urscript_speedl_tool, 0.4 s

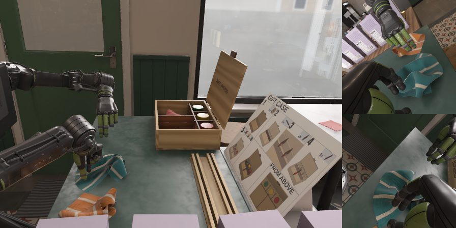R -249 482 665, -1 100 1, -16 -2 99, 21, tips 15 29 124, 24 65 125, 6 65 125, -10 40 67, -22 39 60. L -243 454 882, 5 97 -25, -28 25 93, 30, tips 15 -25 125, 24 -69 125, 6 -70 125, -10 -40 66, -21 -39 60. Base. Camera 1347, 1 38 92, 100 -4 0

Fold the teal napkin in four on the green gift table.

speedl(in_tool([-0.004, 0.007, 0.014, 0.00, 0.00, 0.00]), a=5) # right
rq_move(198) # right
set_thumb([0.000, 0.000, 0.000]) # right
set_index([0.000, 0.000, 0.000]) # right
set_middle([0.000, 0.000, 0.000]) # right
set_ring([0.000, 0.000, 0.000]) # right
set_little([0.000, 0.000, 0.000]) # right
speedl(in_tool([0.009, -0.014, 0.009, -0.08, -0.06, -0.27]), a=5) # left
rq_move(176) # left
set_thumb([0.000, 0.000, 0.000]) # left
set_index([0.000, 0.000, 0.000]) # left
set_middle([0.000, 0.000, 0.000]) # left
set_ring([0.000, 0.000, 0.000]) # left
set_little([0.000, 0.000, 0.000]) # left
set_base([0.000, 0.000, 0.000])
